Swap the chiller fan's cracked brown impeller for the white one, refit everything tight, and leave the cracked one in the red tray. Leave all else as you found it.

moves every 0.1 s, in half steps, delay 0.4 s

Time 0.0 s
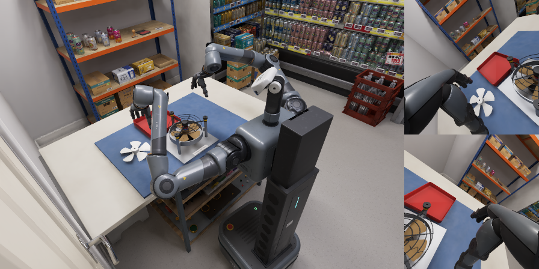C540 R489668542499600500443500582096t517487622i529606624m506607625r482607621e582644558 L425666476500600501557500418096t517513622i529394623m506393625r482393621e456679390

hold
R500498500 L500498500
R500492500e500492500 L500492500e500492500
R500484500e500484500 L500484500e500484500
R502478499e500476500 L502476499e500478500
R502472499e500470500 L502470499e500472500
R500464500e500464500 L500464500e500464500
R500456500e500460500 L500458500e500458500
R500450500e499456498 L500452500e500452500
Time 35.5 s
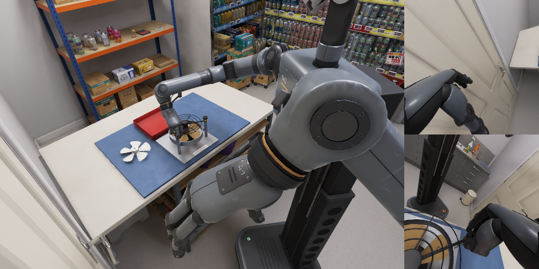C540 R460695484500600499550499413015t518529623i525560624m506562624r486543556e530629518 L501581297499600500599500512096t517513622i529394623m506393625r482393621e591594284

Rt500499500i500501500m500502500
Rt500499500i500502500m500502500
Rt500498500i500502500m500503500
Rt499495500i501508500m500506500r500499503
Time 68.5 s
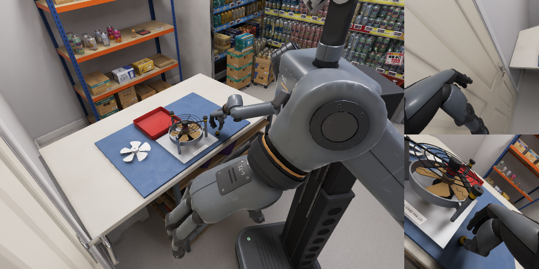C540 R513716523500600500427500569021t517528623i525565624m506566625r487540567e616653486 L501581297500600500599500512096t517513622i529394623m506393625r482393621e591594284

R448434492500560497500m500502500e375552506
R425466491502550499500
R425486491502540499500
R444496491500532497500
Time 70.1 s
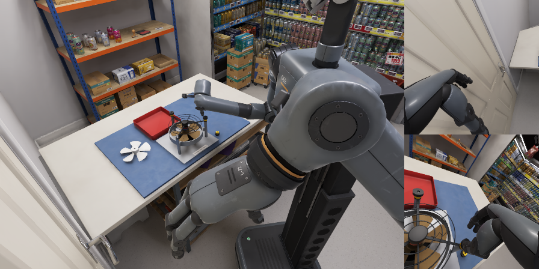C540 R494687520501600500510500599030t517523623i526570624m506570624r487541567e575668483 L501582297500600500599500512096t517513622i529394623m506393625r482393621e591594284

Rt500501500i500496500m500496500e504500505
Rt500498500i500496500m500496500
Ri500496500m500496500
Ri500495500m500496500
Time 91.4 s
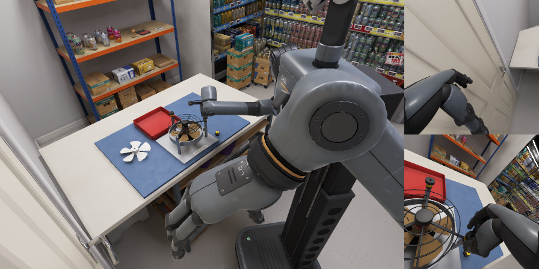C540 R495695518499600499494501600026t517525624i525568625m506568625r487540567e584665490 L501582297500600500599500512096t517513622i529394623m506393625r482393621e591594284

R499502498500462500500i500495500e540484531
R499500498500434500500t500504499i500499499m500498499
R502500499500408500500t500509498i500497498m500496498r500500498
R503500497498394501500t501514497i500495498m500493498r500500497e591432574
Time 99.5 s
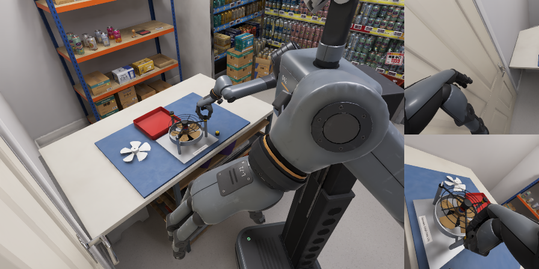C540 R495694518501600501401501517016t517529623i525560625m506563624r487540559e606632521 L502582297499600501599500512096t517513622i529394623m506393625r482393621e591594284

R498500501500424500500e466526503
R498500501498414501500
R497500500496404501500
R497500500496396501500
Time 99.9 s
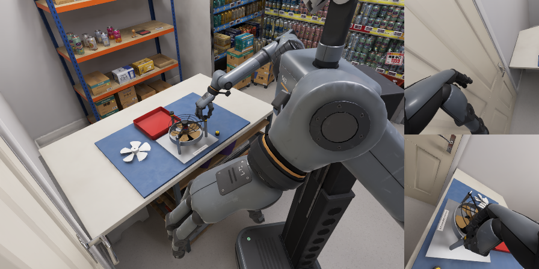C540 R495694518501600500408501462016t517529623i525560625m506563624r487541557e594605537 L501582297499600500599500512096t517513622i529394623m506393625r482393621e591594284

R497498500498390501500
R497498500498388501500
R496498498499388498500e404514491
R496498498499388498500e410504488
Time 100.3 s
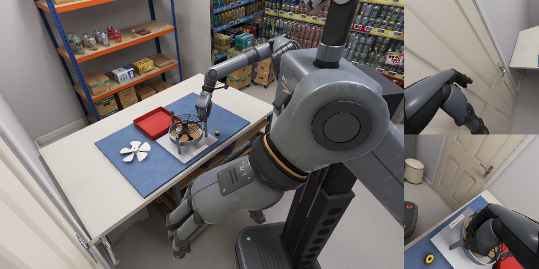C540 R496694518501600501452501412016t517529623i525559625m506563624r486543556e585612537 L502581297499600500599501512096t517513622i529394623m506393625r482393621e591594284

R497498500500398500500
R497498497498418501500
R497498497499446498500
R499498496499476498500
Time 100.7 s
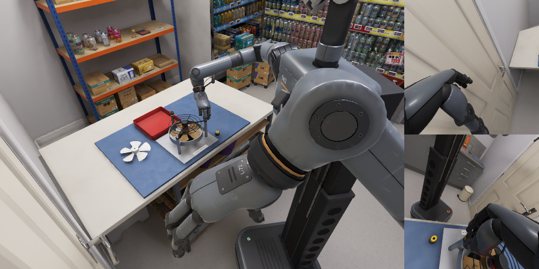C540 R496695518500600500530500405016t517528623i525559625m506562624r486543556e566617537 L501581297499600500599500512096t517513622i529394623m506393625r482393621e591594284

hold
hold
hold
R498496494
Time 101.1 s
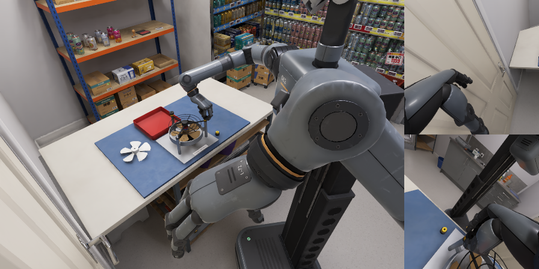C540 R495695518501600500579500439016t517529623i525559625m506562624r486543556e555618535 L501582297500600500599500512096t517513622i529394623m506393625r482393621e591594284

R498492494
R498488494
R498486494
R499488496
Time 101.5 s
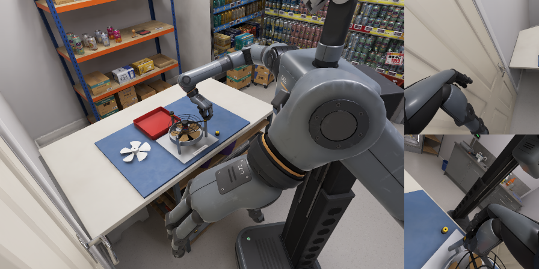C540 R495695518501600500581499441016t517529623i525559625m506563624r486543556e555618535 L501581297500600500599500512096t517513622i529394623m506393625r482393621e591594284

hold
R500498500
hold
hold
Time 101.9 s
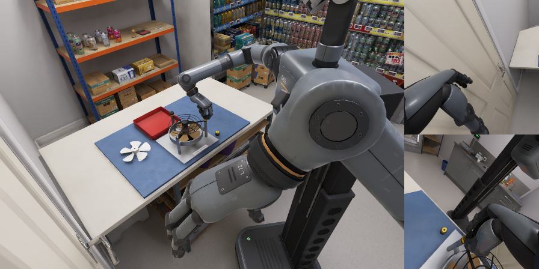C540 R495693517501600500581499441016t516529623i525559625m506563625r486543556e555618535 L501581297500600500599500512096t517513622i529394623m506393625r482393621e591594284

hold
R500490500500506500500
R500480500500516500500
R502482506500540500500
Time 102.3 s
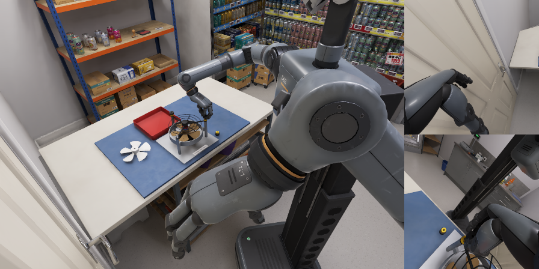C540 R495692517501600500581499441016t516529623i525559625m506563625r486543556e555617535 L501582297500600500599500512096t517513622i529394623m506393625r482393621e591594284

R506488513500564500500
R508496522500582500500
R510500526500592500500e561464515
R511500530502596499500
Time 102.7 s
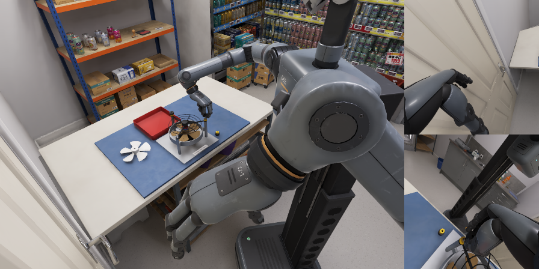C540 R495690517500600500575500434016t516529623i525559625m506563625r486543556e556616536 L501582296500600500599500512096t517513622i529394623m506393625r482393621e591594284

R512502532502596499500
R512508532500596500500
R511514530500596500500
R510520526500596500500e577480494
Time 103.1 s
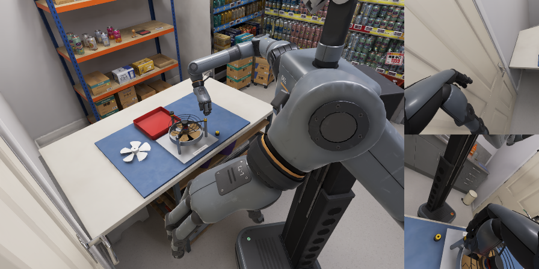C540 R497689523501600500521500402016t516529623i525559625m506563625r486543556e567610538 L501581297500600500599500512096t517513622i529394623m506393625r482393621e591594284

R507530520502596499500t503514496e569486490
R505536512502584499500e562512486
R501542504501574502500e546520486
R501546502503568500500e539530484
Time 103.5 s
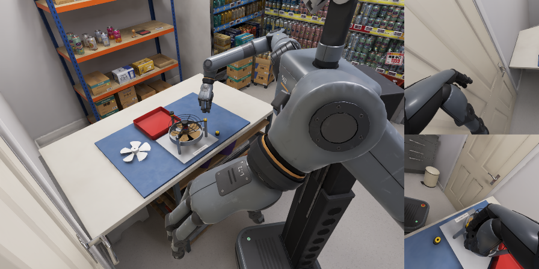C540 R500690530501600500451500413016t516529623i525559625m506563625r486543556e584605539 L501582297500600500599500512096t517513622i529394623m506393625r482393621e591594284

R502548499503562500500e540558476
R496550495501558502500e550602454
R495554494501558502500e552636428
R495562497501566502500e541658395
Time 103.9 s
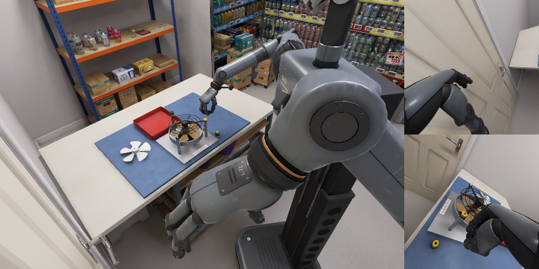C540 R501698533501600500409501458015t517529623i525560625m506563625r486543556e596605536 L501581297500600500599500512096t517513622i529394623m506393625r482393621e591594284

R495570497501576502500e523664365
R493568492503574500500e498640361
R492560491503566500500
R493550492502548499500
